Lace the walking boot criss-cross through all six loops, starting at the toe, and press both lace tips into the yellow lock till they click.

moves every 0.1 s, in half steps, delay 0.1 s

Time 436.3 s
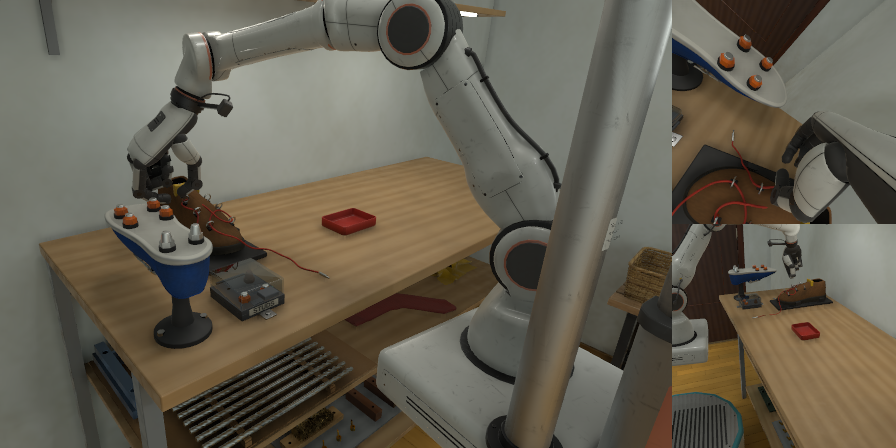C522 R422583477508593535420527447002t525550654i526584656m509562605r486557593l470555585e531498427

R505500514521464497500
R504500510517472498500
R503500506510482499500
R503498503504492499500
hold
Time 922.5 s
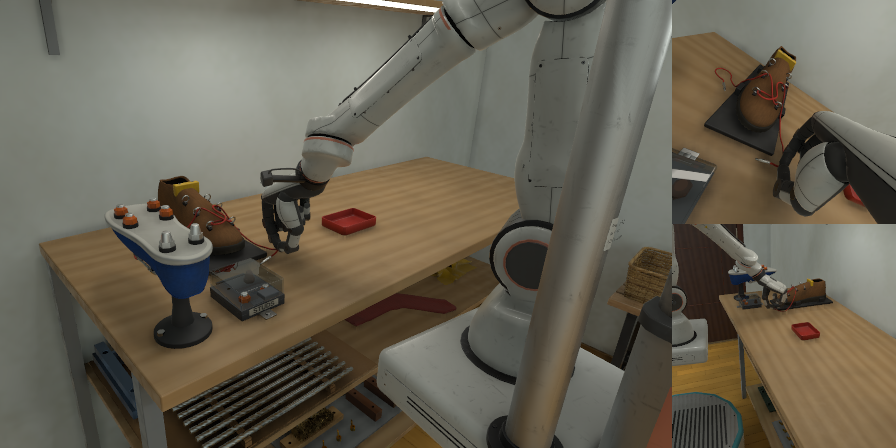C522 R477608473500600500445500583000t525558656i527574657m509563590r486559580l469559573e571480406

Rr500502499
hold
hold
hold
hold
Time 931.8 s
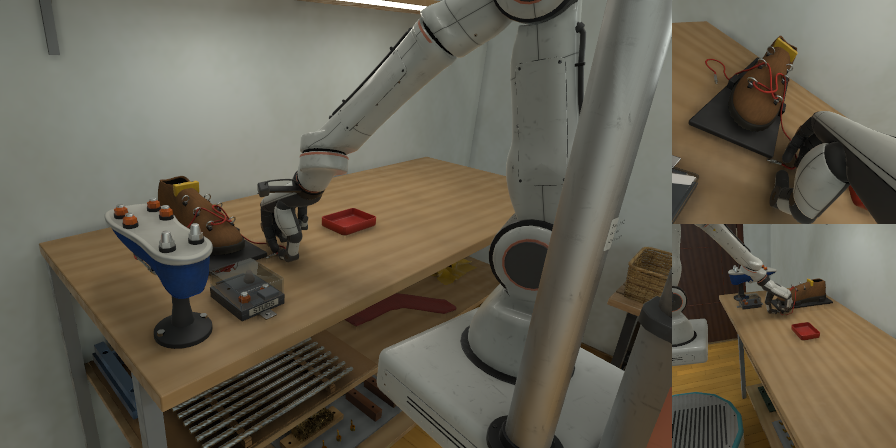C522 R476614478500600501446500584005t525547654i525586657m509562605r486557593l469555585e564482411

hold
hold
hold
hold
R501504501499496499500
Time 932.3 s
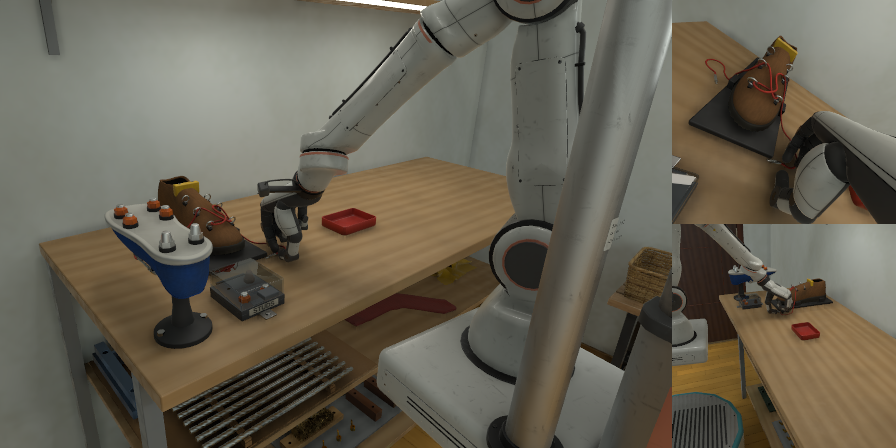C522 R476614478500600501446500584005t525547654i525586657m509562605r486557593l469555585e564482411

R500504503499492499500
R499502501499486499500
R497500500497482497500
R497500503499480499500
R497500503499478501500
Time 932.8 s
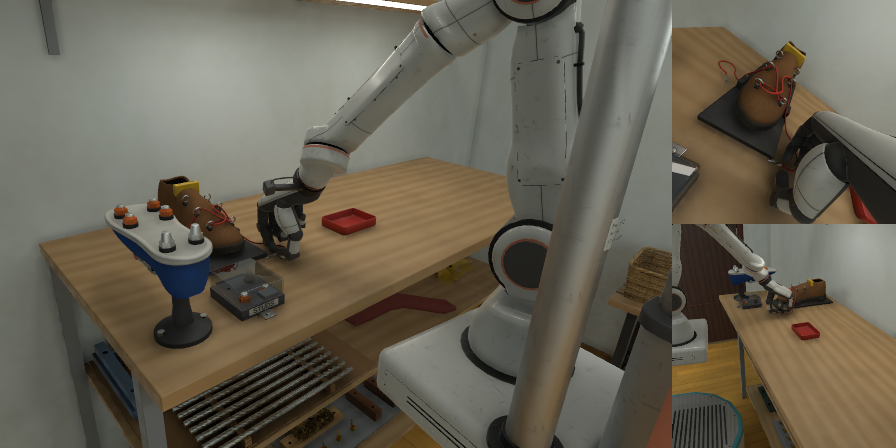C522 R475614478502600500435501576006t525547654i525587657m509562605r486557593l469555585e564482411

R499500501500482503500
R499500501501490501500
R500500500501494501500
Ri500501500
R503500500500500500500
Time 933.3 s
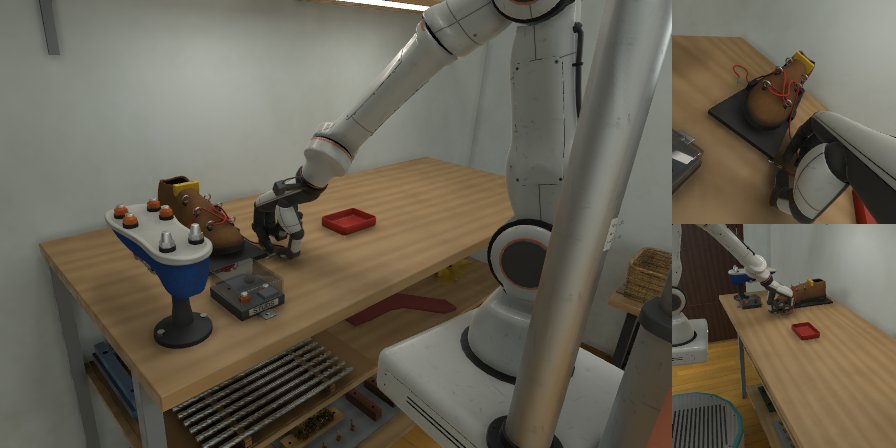C522 R474614479500600500428500569007t525547654i525588658m509562605r486557593l469555585e564482412

Rt500503501i501497500
Rt500504500i501494499
Rt500504500i501494499
Rt500503500i500494499
Ri500495500
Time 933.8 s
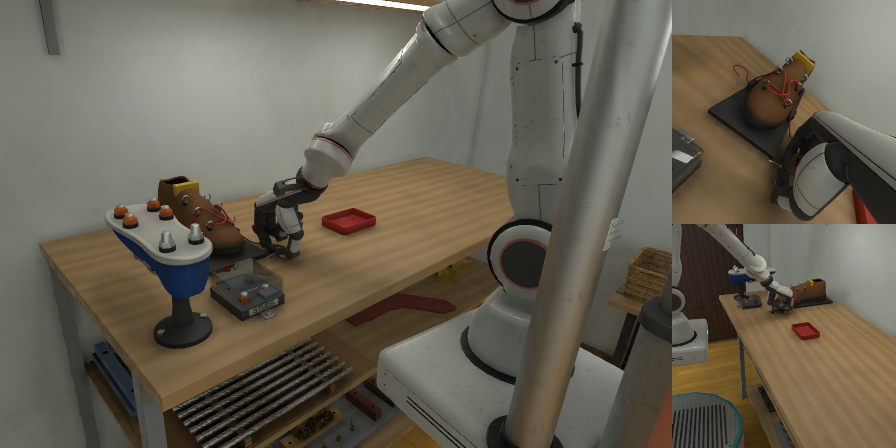C522 R474614479501600500428500569000t525551655i526582657m509562605r486557593l469555585e564482412

Rt499503500i500495500
Rt500504500i501495500
Rt500504500i501495500
Rt500504500
Rt500504500
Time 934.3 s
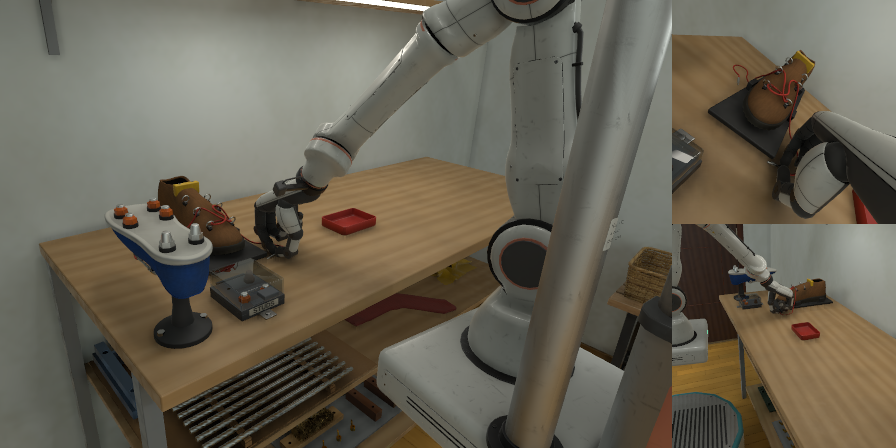C522 R474614479501600500428500569000t524556655i527575657m509562605r486557593l469555585e564482412

R500496500t500501499i500498499l501500499
R500484500t501504497i501495497m500500496r500500496l501501496
R501470499t500503498i500496498
R501464499t500503499m500500495r500500496l501500496
R501466499m500500496r500501496l500501497
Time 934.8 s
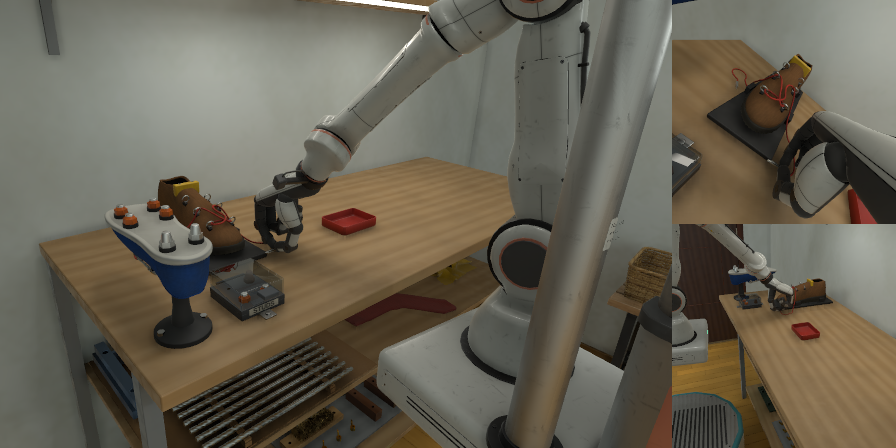C522 R474609479500600501428500569000t524556655i527574657m509562601r486557589l470556580e567481410

R501480499m500500496
hold
Rr499501499l500500499
Rm500500499
R501496501r500501499
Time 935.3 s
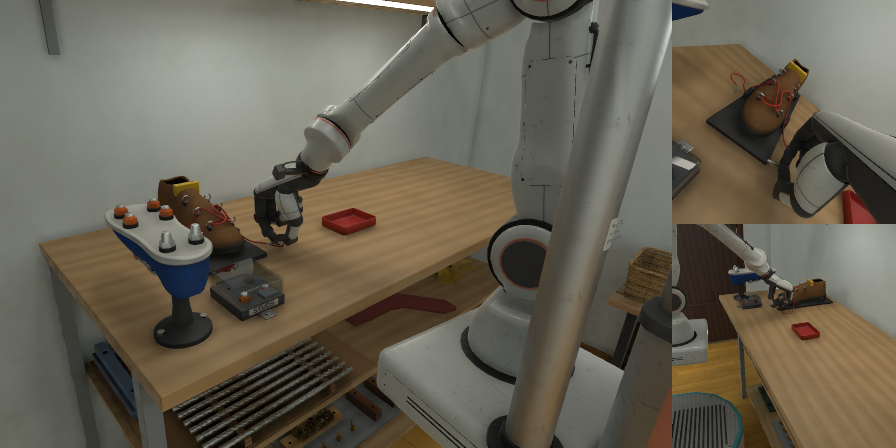C522 R474606479501600501428500569000t524556655i527574657m509562597r486558586l469557578e568481409

R501490501
R500480500500502500500
R499464499
R497448500500502500500
R494440500500504500500t501503498m500500499r500500499
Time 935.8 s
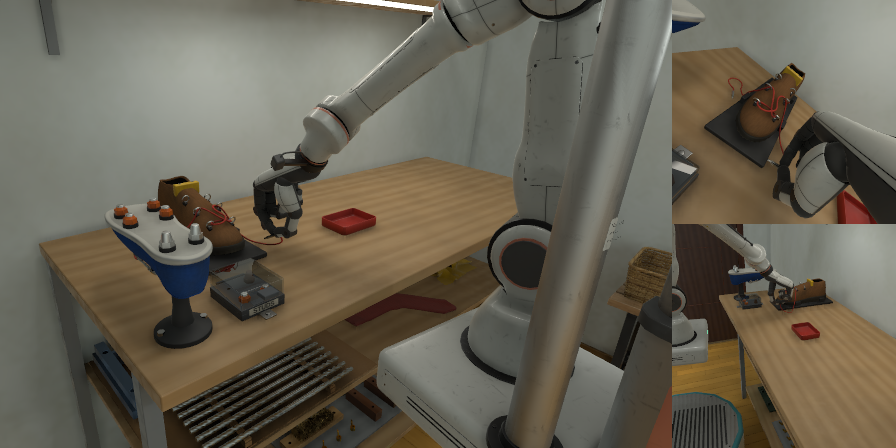C522 R473599479500600501429500570000t524556655i527574657m509562596r486559586l469557578e572480406

R493438498t501504498i501497498l501500499
R489438499i501496498m500501498r499501498l501501498
R483434502m500501497r499501498
R474430502499498501500r500501498l500501498
R470430500499496501500m500500498r500501498
